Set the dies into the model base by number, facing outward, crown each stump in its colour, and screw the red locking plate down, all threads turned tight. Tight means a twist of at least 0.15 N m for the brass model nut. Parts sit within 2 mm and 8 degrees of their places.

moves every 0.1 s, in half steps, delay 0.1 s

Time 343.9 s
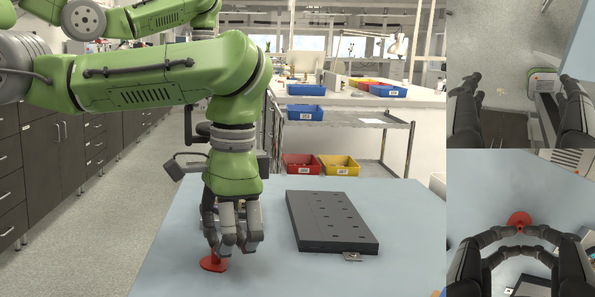C513 R506569389499600500469500595007t518489631i518512631m482507630r482494631e429508398 L488535541500600500508500400126t518574647i518426647m482426647r482574647e419487509

Rt500504497i500491495m500492495r500508495
Rt500506497i500490495m500491495r500510495
Rr500509495
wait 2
R498484499
R498466499
R500444500
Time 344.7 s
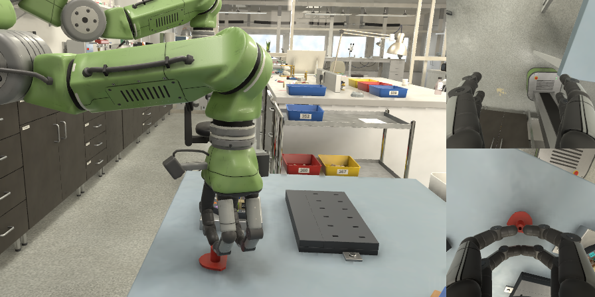C513 R506567389499600500469500595007t518488631i518511631m482506630r482495630e429508398 L488535541500600500508500400126t518574647i518426647m482426647r482574647e419487509

R498428506
R503418526500498500500
R507424550
R516450577
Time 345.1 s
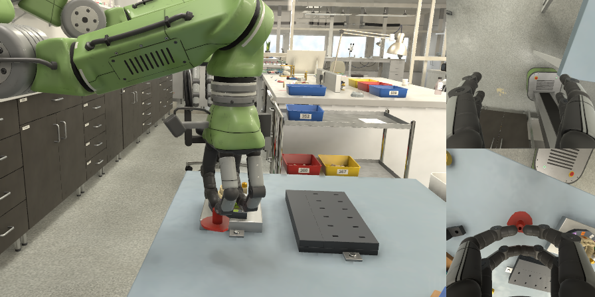C513 R506553392500600500468500595007t518488631i518511631m482506630r482495630e430506399 L488535541500600500508500400126t518574647i518426647m482426647r482574647e419487509

R518478597500498500500
R520494605
R521498604502498501500
R518498592502498501500
